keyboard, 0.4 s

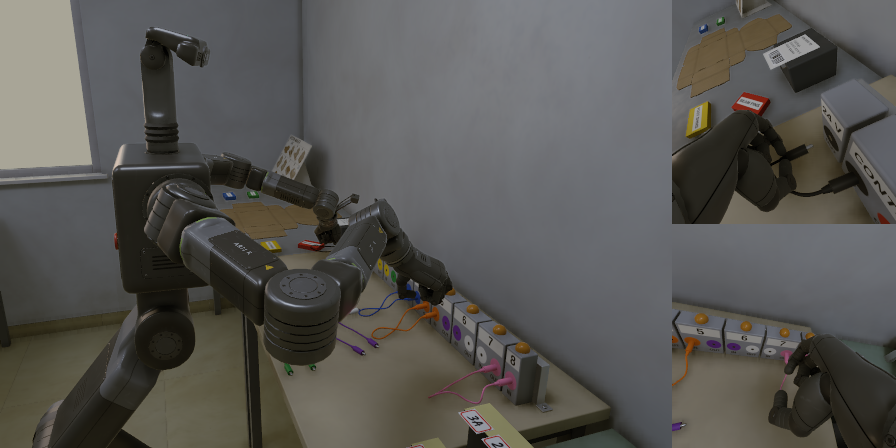R 175 459 955, 1 95 31, 100 0 -2, 12, tips 17 28 106, 18 66 108, 6 43 74, -10 40 66, -21 39 59. L 13 617 1682, 32 95 4, 32 -7 -94, 0, tips 18 -36 106, 19 -58 108, 6 -45 65, -10 -43 57, -22 -42 52. Base. Camera 652, 0 30 95, 100 -1 0

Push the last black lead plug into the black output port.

R> d1 x1 L> d18 w6
